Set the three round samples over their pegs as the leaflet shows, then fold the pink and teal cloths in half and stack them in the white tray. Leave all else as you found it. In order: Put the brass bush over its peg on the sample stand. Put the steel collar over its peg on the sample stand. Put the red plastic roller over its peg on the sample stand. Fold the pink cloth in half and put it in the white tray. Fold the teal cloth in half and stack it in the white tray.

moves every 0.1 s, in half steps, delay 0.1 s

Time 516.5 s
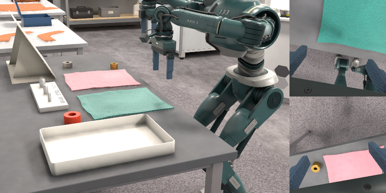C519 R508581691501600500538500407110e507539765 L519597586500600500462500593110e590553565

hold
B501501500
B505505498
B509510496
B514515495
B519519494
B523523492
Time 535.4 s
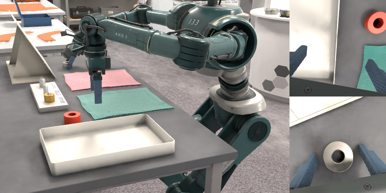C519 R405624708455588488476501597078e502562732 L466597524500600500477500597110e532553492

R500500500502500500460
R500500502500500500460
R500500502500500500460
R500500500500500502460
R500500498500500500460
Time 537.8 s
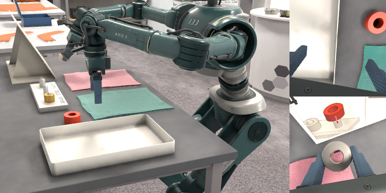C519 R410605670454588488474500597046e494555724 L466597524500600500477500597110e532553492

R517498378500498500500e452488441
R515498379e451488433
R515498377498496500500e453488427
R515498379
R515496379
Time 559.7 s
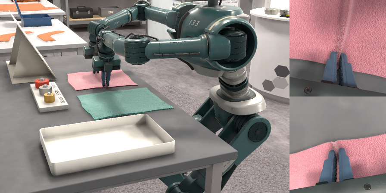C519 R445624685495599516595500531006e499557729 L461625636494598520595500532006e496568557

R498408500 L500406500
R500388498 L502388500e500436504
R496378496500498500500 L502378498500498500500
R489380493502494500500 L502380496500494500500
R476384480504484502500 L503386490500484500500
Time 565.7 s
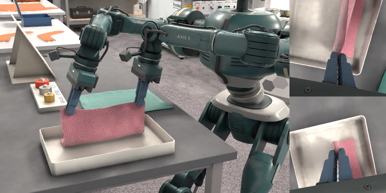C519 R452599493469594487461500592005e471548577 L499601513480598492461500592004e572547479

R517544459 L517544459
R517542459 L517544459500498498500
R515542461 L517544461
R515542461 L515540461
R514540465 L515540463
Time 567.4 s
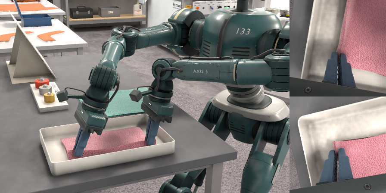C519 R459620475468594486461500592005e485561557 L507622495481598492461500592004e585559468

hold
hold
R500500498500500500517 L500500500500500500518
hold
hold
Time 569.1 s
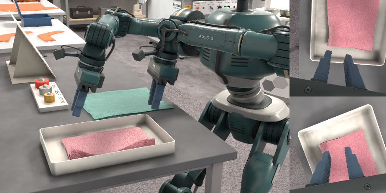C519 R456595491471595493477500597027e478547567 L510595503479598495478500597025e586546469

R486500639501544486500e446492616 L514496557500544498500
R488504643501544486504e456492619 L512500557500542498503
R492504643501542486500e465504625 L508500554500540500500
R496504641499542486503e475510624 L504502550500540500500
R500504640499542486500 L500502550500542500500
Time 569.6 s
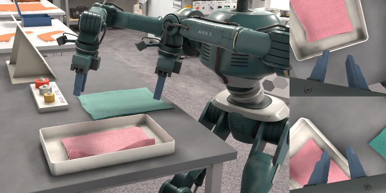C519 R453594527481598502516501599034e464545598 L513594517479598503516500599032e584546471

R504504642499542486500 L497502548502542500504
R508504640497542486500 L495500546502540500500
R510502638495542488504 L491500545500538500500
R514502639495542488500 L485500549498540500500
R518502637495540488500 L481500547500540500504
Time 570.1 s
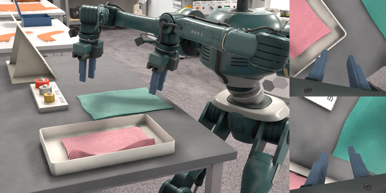C519 R454594563492600503551501586038e464550632 L511594530482598511551500586036e578548474

R524502637493540488500 L479500548500540500500
R526502636491540489504 L475500548500540500500
R530502636491542491500 L472500552500540500500
R532502632493542490500e595560599 L468500552500538500504
R535502624493538490500e601558587 L468500552500538500500
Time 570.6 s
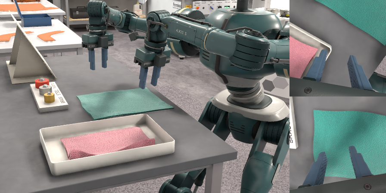C519 R460594599501600497578501562042e481562665 L505594543487598516579500562044e568550483

R534502612491534493503e603540573 L469500548500534500500
R529502592494528494500e594514557 L473500540500528500500
R521500565496522496500e571496537 L480500528500520502500
R511500535 L489500515500510502500
hold
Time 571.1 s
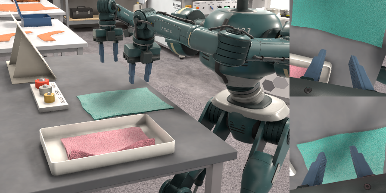C519 R467594622504599490592501540045e506570682 L498594553492598519592500540044e559551494

L498500500500500500500
hold
hold
R503522492e504490502 L495522510
R509546481500502500500e510482505 L490548523
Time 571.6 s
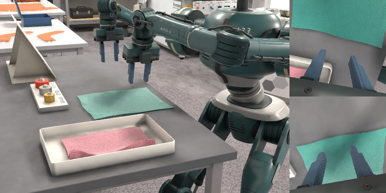C519 R467594623504599490592500540045e507570683 L497594554492598519592500540044e558551495

R514566473 L483570537500502500500
R516574469500502500500 L481578541e477534536
R516578469 L481582541e479536536
R516576471e496494500 L482580535e480536532
R511568481e496502498 L490572525
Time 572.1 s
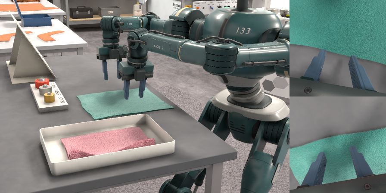C519 R471613615504599491592500539045e509566684 L493613563492598519592500539044e553559502

R505558492 L495560512
R502542496 L496542504
R502530500 L500530500500502500500
R500514502 L500516500
L500508500500500500500
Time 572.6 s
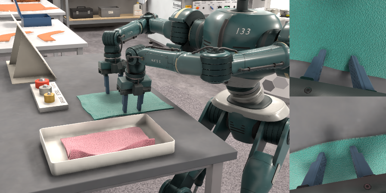C519 R472625613504599490592500539045e508565684 L492625566492598519592500538044e552566506

hold
hold
R500504500500500500490 L500508500500500500490
R500504500500500500490 L500508500500500500490
R500504502500500498490 L500508498500500500490
R498504502500500498490 L498508498498500500490
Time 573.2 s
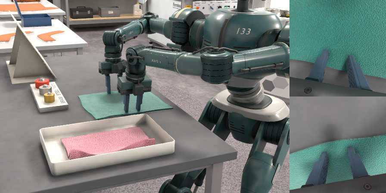C519 R472624613503599490592501539036e508565684 L492625566492598520592500539031e552566506

R498504502500502500490 L498508498498500500490
R500504500502502500490 L498508498500500500490
R500504500502500500490 L498508496500500500490
R498504500500500498492 L498508496500500500492
R500504502500500498492 L498508496498500500494
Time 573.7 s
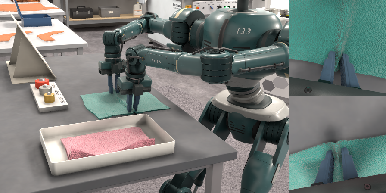C519 R472624613503599491592501538011e507565684 L492625566492598520592500538008e552567506

R500504502500500500500
hold
hold
hold
L500508498500500500490
hold
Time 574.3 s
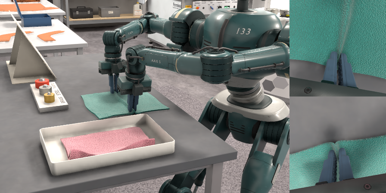C519 R472624613503599490592501538007e508565684 L492625566492598520592500538005e552567506

hold
hold
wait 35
R500474500 L500476498
R498440500 L500442498
R498406498500500500495e492508495 L500406498
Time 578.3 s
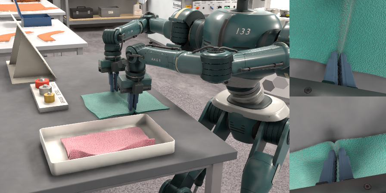C519 R472621613504599490592500538006e508565684 L492622566492598520592500538004e552566505

R496388494502498500500e475506490 L502388496498496500500
R489384483502490500500e446498472 L505384488500490500500
R482388467504482500500e423488457 L509388481500484500500e513438487
R470396448506474502500e401480437 L514398469500474500500e517442481
R463410434508468503500 L516412465500466500500e520448476
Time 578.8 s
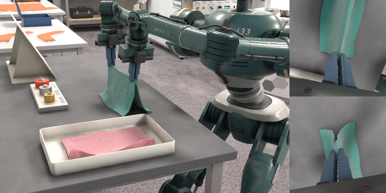C519 R469593608504600492589500546004e498565679 L493593563490598519589500546004e553552504

R467438436508470503500 L514440467500468500500e520464476
R474460444506474506500 L510460473500474498500e517472483
R477474454502476506500 L509474479500478498500
R476474452502474504500e460476449 L508474477500476500500e507490491
R471472432506468506500e455460433 L510472471500468500500e519480481
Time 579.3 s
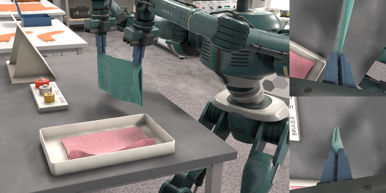C519 R462579594501600498575500566004e478559661 L496580556486598515575500567004e558542499

R461466409509458509500e452444413 L511472463500458500500
R460472391509452509500e452446395 L511472459500452500500
R462478386505450512500e462456394 L509480459500450500500
R463486380503448512500e472458396 L505484462500448500500
R467490380503448512500e485454399 L503490464500450498500
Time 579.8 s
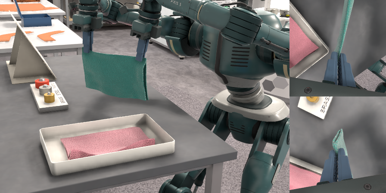C519 R453572568494600503544500590004e467547638 L499573546481598509543500590004e563536493

R471492380503450514500e493458400 L497492464500450498500
R473494380501450516500 L493494464500450500500
R477498375501448514500 L491496465500448500500
R481502373499446514500 L487500465500448500500
R487502375497446514500 L481500465500448500500
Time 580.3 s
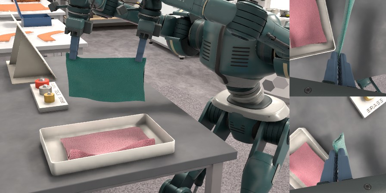C519 R447570536482598501500499600004e465538611 L497572537480598500499500600004e566533491

R491500378497448514500 L478500468500450500500
R495500396497456512500 L478500472500456500500
R496502420497466508500 L482500477500466500500
R497502454496480504500 L489500489500480500500
R499502480 L496500496
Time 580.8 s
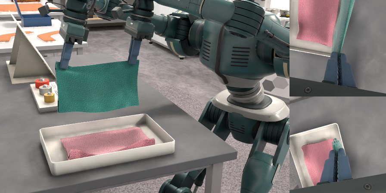C519 R445570510475596491463499593004e469536588 L492572529481598492462500592004e565532494

R500500496498498502500
R500500500
L502500502500500500500
hold
hold
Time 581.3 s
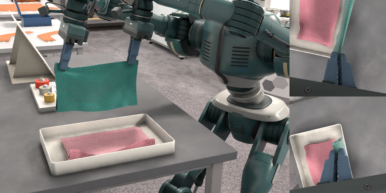C519 R446570509475596490462500592004e470537587 L492572529481598492461500592004e565532494

hold
hold
hold
hold
R497524492 L499524492e503504492
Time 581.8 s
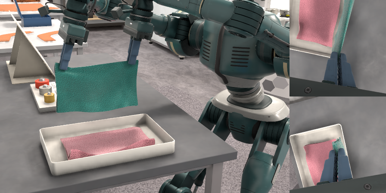C519 R446570509475596490462500592004e470537587 L492572529481598492461500592004e565532494

R497548482 L499548484
R500564478 L502562478
R506560475 L506560477
R512556471 L512556471
R513550463 L515552463
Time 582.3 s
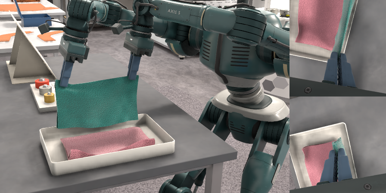C519 R446583504475596490462500592004e469541584 L493584524481598492461500592004e566536490

R515548457 L519550457
R519544457 L519544457
R519542457 L519544457e528516468
R517542457 L519544457
R517542455 L519542457
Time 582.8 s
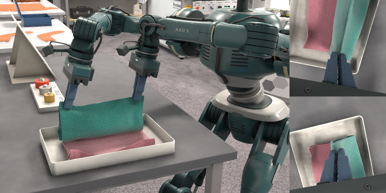C519 R451595493475596490462500592004e473547575 L497597513481598492461500592004e572543481

R517542457 L519542457
R517542459 L519542459
R515542459 L517542459
R515540461498498502500 L517542461
R515540463 L517540463
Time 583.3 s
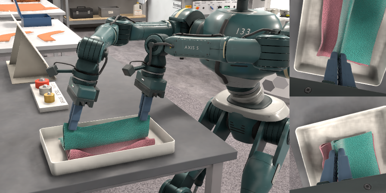C519 R456606482475596490462500593004e479553563 L502608502481598492461500592004e579548474

R512538465 L516538467
R510536469 L512536471
R510534473 L510536475
R508530477 L511532479
R505518488 L507518487
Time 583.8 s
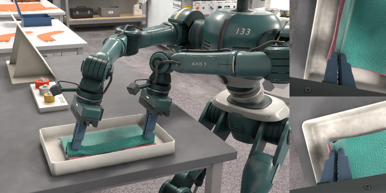C519 R459616474475596489462500592004e487559554 L505618494481598492461500592004e584554469

hold
hold
hold
R498500498500498500518 L500500500500500500518
hold
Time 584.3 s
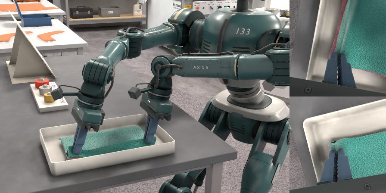C519 R459618473475596489462500592004e489561553 L506619493481598492461500592004e585556468

hold
hold
hold
R504496496 L502494496
R505488490 L503490490e506490498
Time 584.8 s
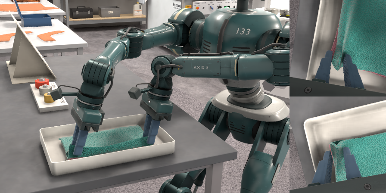C519 R459618473475596489461500592022e490561552 L506619493481598492461500592022e585556468

R509478479 L509480479e512482495
R510468475 L510470475
R509446481 L511446481
R507424491500500502510 L507424491500500500510
R506422506 L507422508
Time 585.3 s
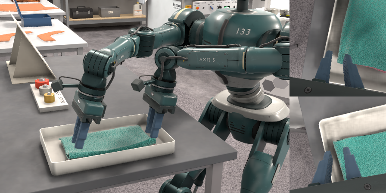C519 R461609468475596489461500592022e499559546 L508610488481598492461500592022e588551467

R509436517 L509436519
R510446525 L510446525
R514440533500502498512 L512438533500500500512e505462508
R521430547 L519428545e503454512
R522430551500500498509 L522428551500500500509e501456514
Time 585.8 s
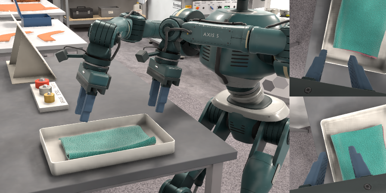C519 R464591474474596489461500592044e491548553 L511592494481598492461500592044e590543468

R519442545 L519442545
R514464527 L512464527
R505484512 L505484512
hold
R500502500
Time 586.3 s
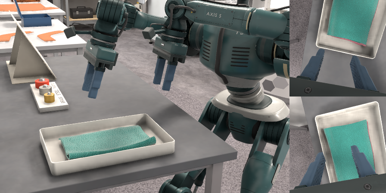C519 R468580482475596489461501592050e483540563 L514581502481598492461500592050e590535471

hold
hold
hold
hold
hold
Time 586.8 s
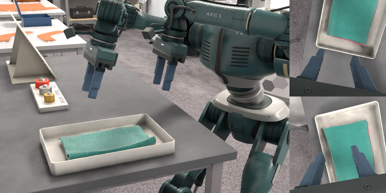C519 R468580482475596489461500592050e483540563 L514582502481598492461500592050e590535471

hold
hold
hold
hold
hold
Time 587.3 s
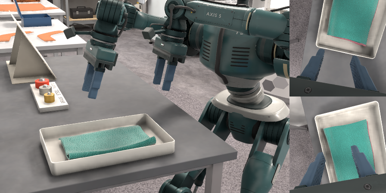C519 R468580482475596489461500592050e483541563 L514582502481598492461500592050e590535471

done
